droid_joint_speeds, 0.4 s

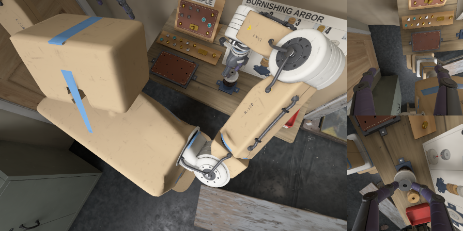R joints 134 12 -132 103 -51 34 -164, 395 -176 143, 0 0 -100, 95 -33 0, 26, tips 0 -22 146, 0 21 146. L joints 167 22 -132 100 -84 65 -126, 309 269 358, 0 0 -100, 0 -100 0, 126, tips 0 75 146, 0 -74 147. Torso joints 481. Base. Camera -3 -257 848, 16 26 -95, 53 -84 -14

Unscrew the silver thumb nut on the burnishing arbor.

[-0.06, 0.05, 0.11, -0.01, -0.13, -0.05, 0.69, 0.72, 0.000, -0.046, 0.013, 0.000, 0.060, 0.019, 0.00, 0.00, 0.00, 0.00, 0.00, 0.00, 0.00, 0.00, 0.000, 0.000, 0.000, 0.000, 0.000, 0.000, 0.000, 0.000, 0.000, 0.000]
